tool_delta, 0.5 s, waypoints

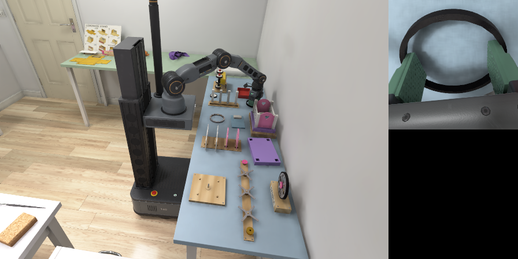R 445 760 1370, 0 100 -1, 68 0 73, 74. Base. Camera 785, 1 59 81, 100 -2 0

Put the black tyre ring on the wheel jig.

R492440414500500499503
